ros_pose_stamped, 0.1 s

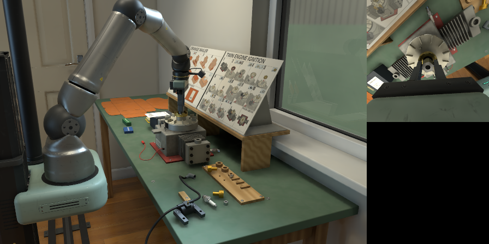R 505 292 192, 0 0 -100, -49 -87 0, 30. Base. Camera 42 -991 539, 33 90 -29, 94 -35 0
pose: {position: {x: 0.5051, y: 0.2922, z: 0.1920}, orientation: {x: -0.967, y: 0.255, z: 0.001, w: 0.000}}
gripper: {position: 0.0295}
base: {forward: 0.0000, left: 0.0000, turn_left: 0.000}

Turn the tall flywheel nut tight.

pose: {position: {x: 0.5046, y: 0.2933, z: 0.1922}, orientation: {x: -0.881, y: 0.474, z: 0.001, w: 0.001}}
gripper: {position: 0.0004}
base: {forward: 0.0000, left: 0.0002, turn_left: 0.000}
